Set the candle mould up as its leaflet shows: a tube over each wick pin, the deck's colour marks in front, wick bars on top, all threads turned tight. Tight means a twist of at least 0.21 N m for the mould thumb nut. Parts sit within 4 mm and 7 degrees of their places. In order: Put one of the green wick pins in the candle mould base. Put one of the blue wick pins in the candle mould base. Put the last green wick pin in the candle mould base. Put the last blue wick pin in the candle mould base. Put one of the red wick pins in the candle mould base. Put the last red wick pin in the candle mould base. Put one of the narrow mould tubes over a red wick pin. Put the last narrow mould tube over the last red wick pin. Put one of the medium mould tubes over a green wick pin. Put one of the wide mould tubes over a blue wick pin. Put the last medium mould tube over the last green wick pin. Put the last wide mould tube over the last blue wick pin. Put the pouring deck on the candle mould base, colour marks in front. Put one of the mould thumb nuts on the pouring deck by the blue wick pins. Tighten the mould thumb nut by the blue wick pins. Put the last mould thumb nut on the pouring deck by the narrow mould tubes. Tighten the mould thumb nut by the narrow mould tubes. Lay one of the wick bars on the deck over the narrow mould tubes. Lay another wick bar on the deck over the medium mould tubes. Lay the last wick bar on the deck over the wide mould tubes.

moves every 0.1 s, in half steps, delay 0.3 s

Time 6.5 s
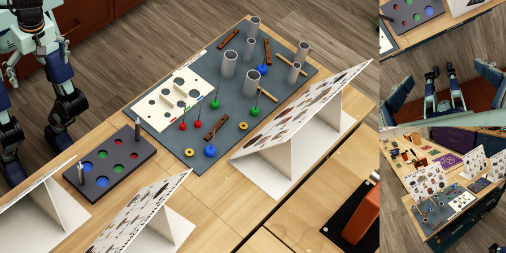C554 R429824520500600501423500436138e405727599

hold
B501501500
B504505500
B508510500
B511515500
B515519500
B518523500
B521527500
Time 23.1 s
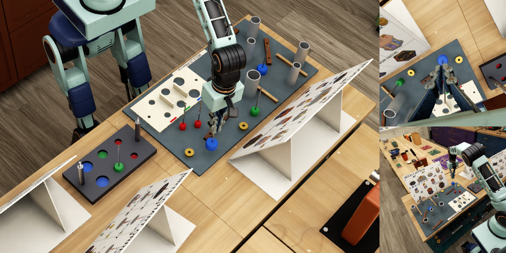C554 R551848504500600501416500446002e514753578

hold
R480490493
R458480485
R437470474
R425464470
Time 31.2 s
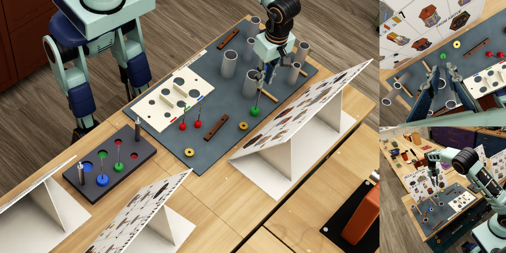C554 R586846543500600500416500446019e524751599

R500540500
R500524500
R500514500
R500506500
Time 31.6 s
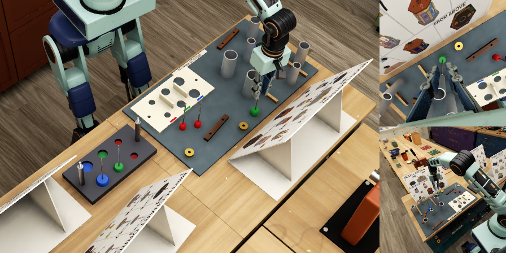C554 R586857543500600500416500446019e527754598

hold
hold
R500500500500500500481
R500500500
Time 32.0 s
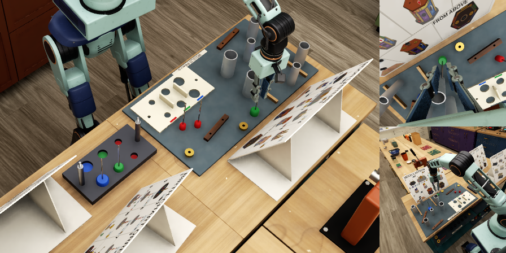C554 R586859543500600500416500446019e527755597

hold
hold
hold
hold
R500496500
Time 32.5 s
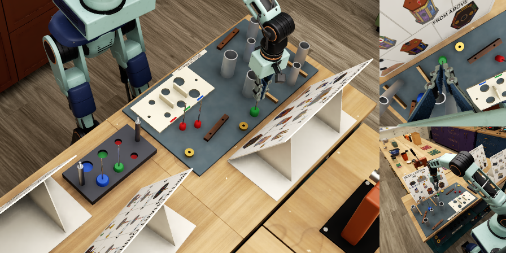C554 R586859543500600500416500446003e527755597

R500478500
R500458500e494490510
R500450500
R500456502
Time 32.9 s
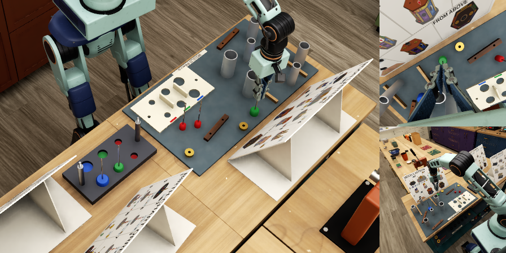C554 R586857543500600500416500446002e526754598

R500474500
hold
hold
hold
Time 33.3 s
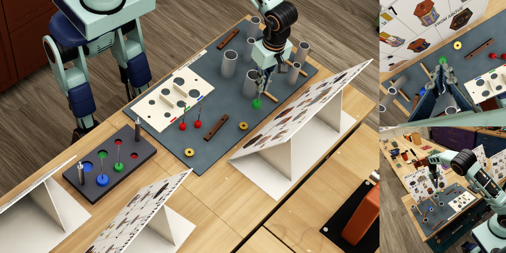C554 R586848543500600500416500446002e525752599

R482486493
R462472485
R443458476
R429448470
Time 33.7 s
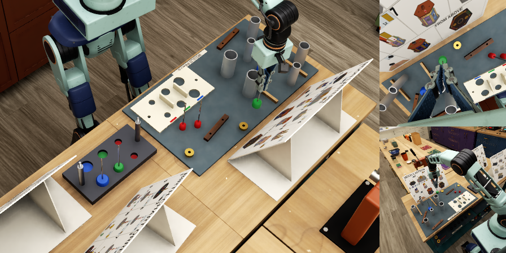C554 R585848543499600500416500446002e524751599

R423442466
R419440466
R419442468
R419444468500500502500
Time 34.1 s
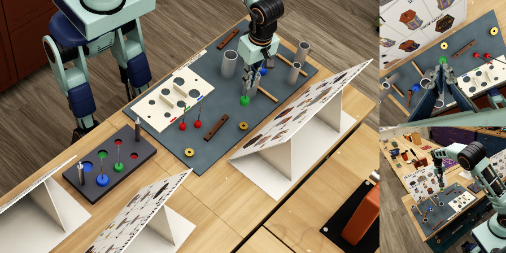C554 R570837537500600500416500446002e514743599

R417450466
R415456464
R411468463
R405482461e468486497
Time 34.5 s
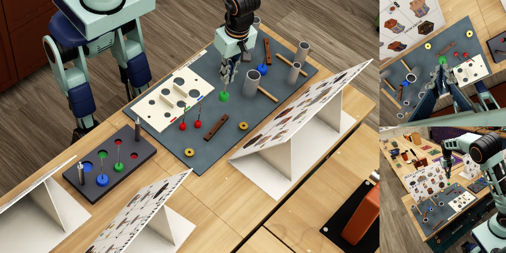C554 R552825529500600500416500446002e503735599

R405492459
R403498459
R401502459
R403504459498500502500
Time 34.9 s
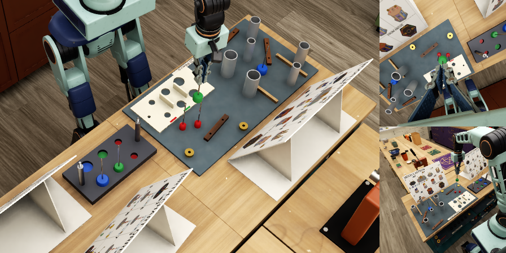C554 R532820521500600501416501446002e495732597

R403504459
R405504461
R403510461
R403520461
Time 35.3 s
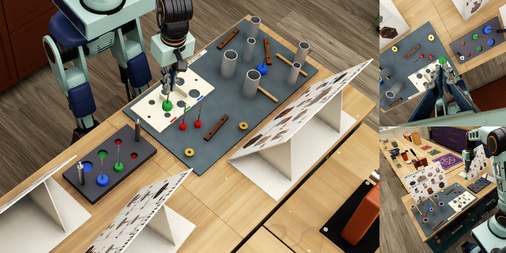C554 R511821512500600500416500446002e489731594

R415540464
R423560468
R435574472e507520460
R441582476
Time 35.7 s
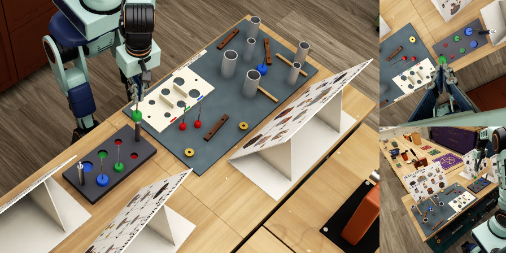C554 R491826504500600501416500446002e485732587

R451580479
R455574481
R464556487
R474540491
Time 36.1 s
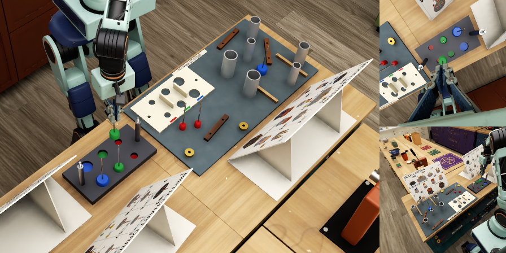C554 R478843498500600501416500446002e486738577

R488520496
hold
R500500500
hold
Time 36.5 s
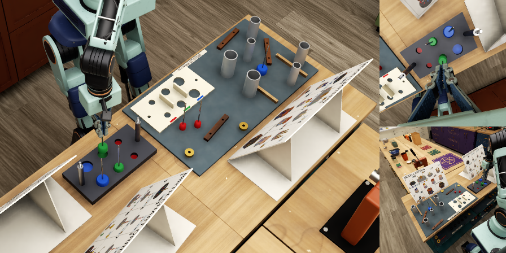C554 R472852496500600500416500446002e485741572

R500502500
R500512500
R500524502
R500526502
R500518500
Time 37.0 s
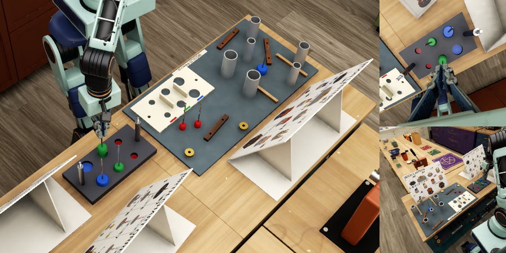C554 R472853496500600500416500446002e486741571

R500514500
R500514500
hold
hold
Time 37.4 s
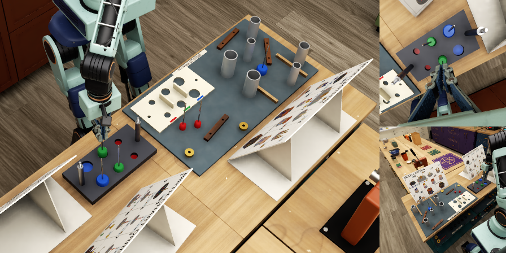C554 R472858496500600500416500446002e486743570

R500500500
hold
R500500500500500500510
R500500500500500500508
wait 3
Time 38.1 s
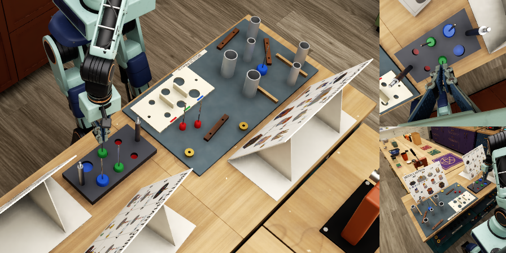C554 R472859496500600500416500446002e486743569

hold
R500496500
R500478500
R502454500500500500505
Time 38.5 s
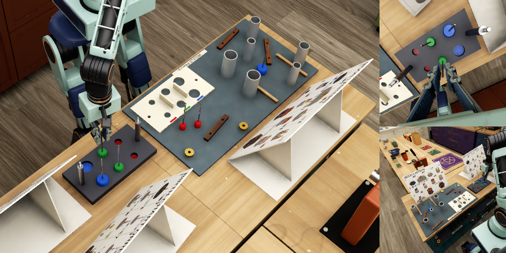C554 R472859496500600500416500446014e486743569

R504432502
R510422508
R529436523
R551458537
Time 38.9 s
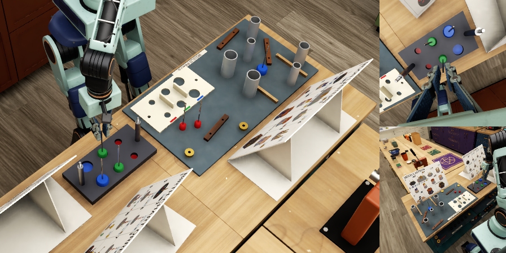C554 R473850496500600500416500446019e485740573

R571478550e517478552
R582490560
R586498564
R584500562
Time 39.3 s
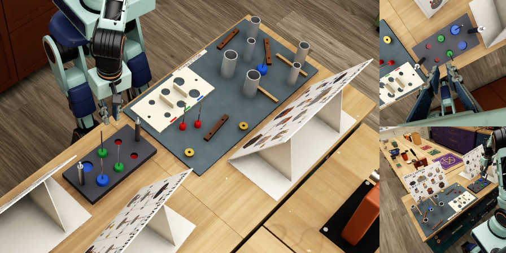C554 R482840504500600500416500446019e486734584

R584502562
R586502562
R588502565
R586500562
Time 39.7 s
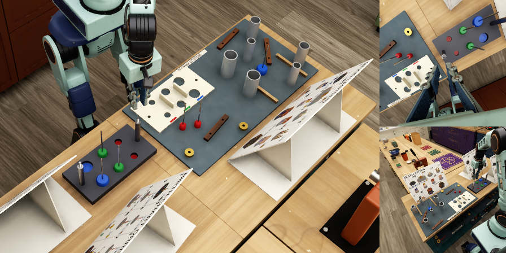C554 R501840518499600499416499446019e487730595

R586502564
R586502564
R586502564
R584502562
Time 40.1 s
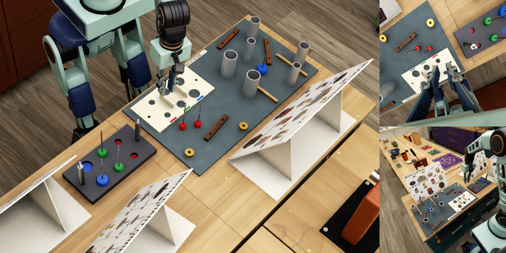C554 R520840532499600500416499446019e489728602

R584502562e525504523
R588502565e529508523
R588502565e527508521
R586504564502500498500e529510519
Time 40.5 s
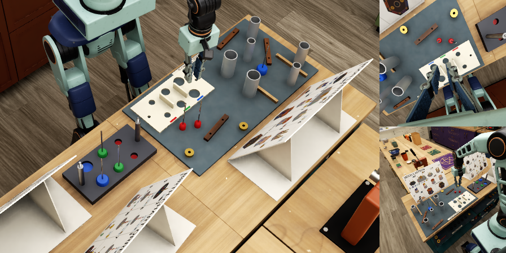C554 R538840546499600500416499446019e493729607

R586502564
R584502564
R584502564
R586504564
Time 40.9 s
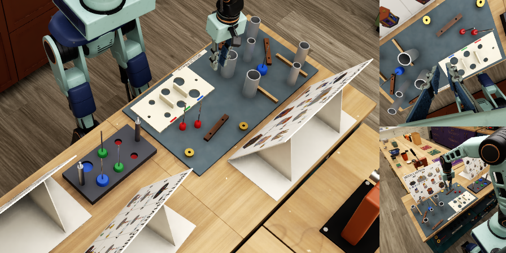C554 R557841560499600500416499446019e500731612

R586504564
R584502562
R580502562
R572502554
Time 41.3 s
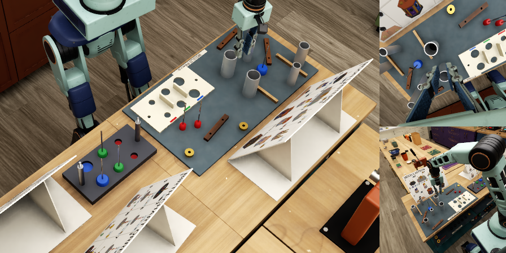C554 R576841574499600500416499446019e509736615

R557502544
R541502531
R522500517
hold
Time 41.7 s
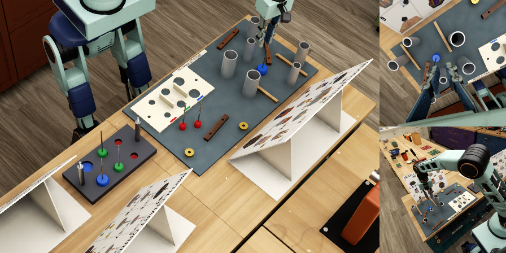C554 R591842585499600500416499446019e517741619

hold
hold
R500520498
R498540496
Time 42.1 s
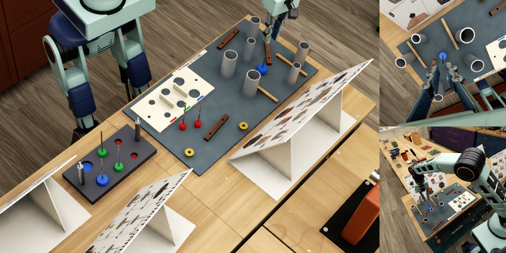C554 R594841588499600500416499446019e519743619

R498556498e520516503
R500560498e522520503
R500556500e520518501
R500542500
